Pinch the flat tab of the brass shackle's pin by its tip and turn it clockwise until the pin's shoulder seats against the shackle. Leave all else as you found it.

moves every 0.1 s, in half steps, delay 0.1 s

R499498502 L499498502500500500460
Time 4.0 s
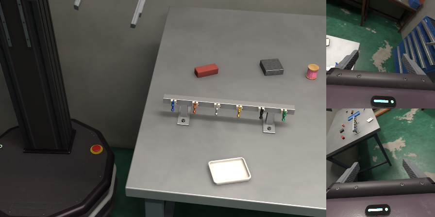C543 R368646420585552487470528409110e282596497 L471624454473550418405473514110e517522502

L512506499508496502460
L529516494523492507460
L544526488532488507500
L554530484534486508500
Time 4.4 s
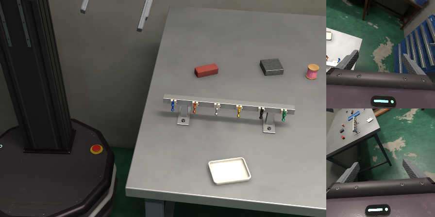C543 R368646420585552487470528409110e282596497 L475627452475559423405468507103e516518501

L567534482535486506460
L575536479535484506460
L579540479533482505460
L585542477532482502465
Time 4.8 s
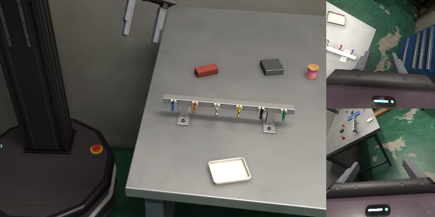C543 R368646420585552488470528409110e282596497 L491635447479576438408464487046e512509500

L586542475532482502500
L586544475533480501500
L587546478533480501500
L585546477531480500500
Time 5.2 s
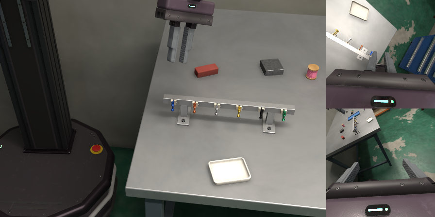C543 R368646420585552487470528409110e282596497 L510646441486589456412468465018e513512499

L580546477532478498500
L574544481531478495500
L561536485527482495500
L542526492521486495500
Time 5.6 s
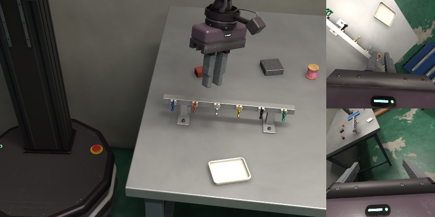C543 R368646420585552487470528409110e282596497 L528656436492597476419480445018e517526497

L534518494516488495500
L533516496514488494500e506626534
L530516503516486495500e493646528
L520518505520488496500
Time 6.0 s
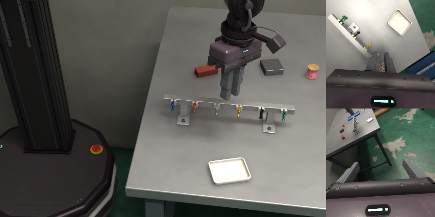C543 R368646420585552488470528409110e282596497 L537661433497599488425490434018e520547501

L517518502520488496500
L510512494513492495500
L502504496506496496500
hold
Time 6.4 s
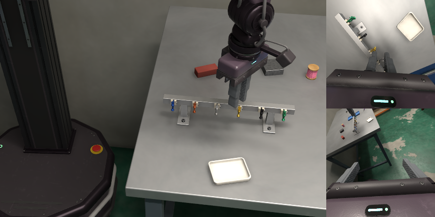C543 R368646420585552488470528409110e282596497 L541665433500600500431499428018e516566497

L497496505
hold
hold
R499500502
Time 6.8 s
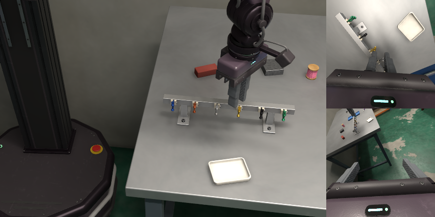C543 R368646420585552487470528409110e282596497 L540665433500600500431500428018e515567497

hold
L496496503
L496494504
hold
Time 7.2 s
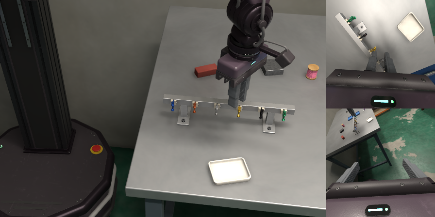C543 R368646420585552488470528409110e282596497 L540665433500600500431500428018e515567497

hold
hold
L505504509500486500500
L508510515500470500500
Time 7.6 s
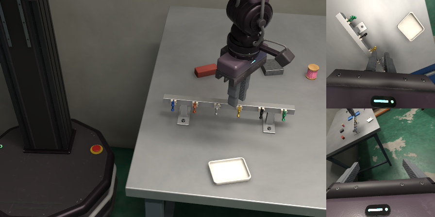C543 R368646420585552488470528409110e282596497 L540665434500600500432500427018e516566497

L509514518500464500500
L507516517500462500500
L505514512500464500500
L501510507500460500500
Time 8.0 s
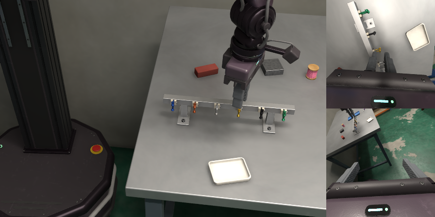C543 R368646420585552487470528409110e282596497 L543669437500600500455500411018e515568498

L498506504500438500500
L498502504500416500500
L498500504500406500500
L496500503500404500500
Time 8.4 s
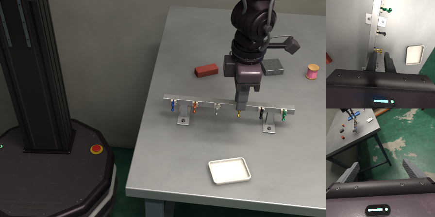C543 R368646420585552488470528409110e282596497 L543670437500600500507500400018e514571498

L499500502500404500500
L498500504500404500500e487528500
L498500504501404498500
L496500503500404500500
